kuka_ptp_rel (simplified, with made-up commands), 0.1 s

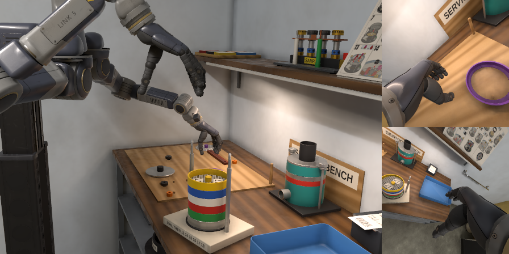R joints 103 97 -46 102 104 -94 7, 340 -430 473, 0 0 -100, 100 0 0, 96, tips 15 -12 123, 21 106 124, 4 106 125, -13 107 122, -28 104 102. L joints 68 66 -101 91 37 -54 50, 536 322 100, 0 0 -100, -98 -19 0, 50, tips 15 -14 124, 21 -79 125, 4 -79 125, -13 -80 121, -28 -82 110. Torso joints 666. Base. Camera 307 -1238 589, 9 97 -24, 100 -9 2

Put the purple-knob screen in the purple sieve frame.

L: PTP_REL {A1 1.06, A2 1.26, A3 0.92, A4 -1.47, A5 1.81, A6 -0.06, A7 -0.49}
L: GRIP(49.7)
